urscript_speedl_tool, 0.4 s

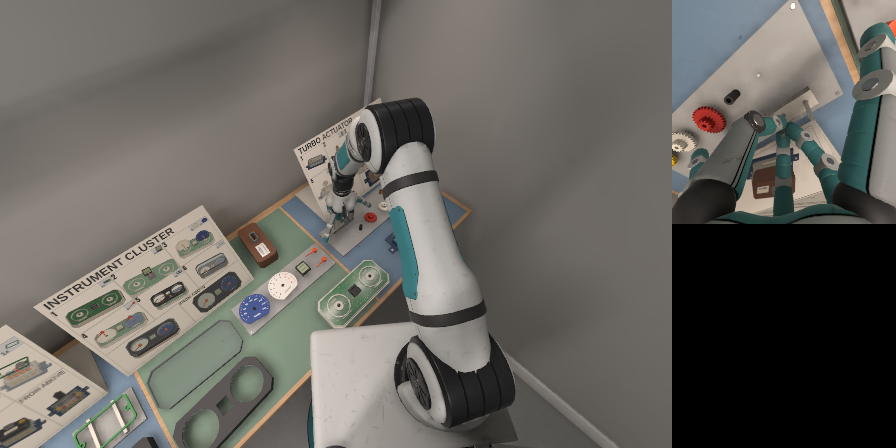R 20 857 613, 0 100 0, -69 0 72, 1, tips 0 -8 145, 107 -35 134, 5 6 146, -6 7 146, -108 -35 134. Camera 1763, 0 83 56, 100 0 0

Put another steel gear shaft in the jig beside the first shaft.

speedl(in_tool([-0.003, -0.004, -0.054, 0.00, 0.00, 0.00]), a=5)
rq_move(255)
set_thumb([0.000, -0.015, 0.011])
set_index([-0.020, 0.006, 0.015])
set_middle([0.009, 0.013, 0.009])
set_ring([-0.007, 0.010, 0.010])
set_little([0.017, 0.005, 0.009])
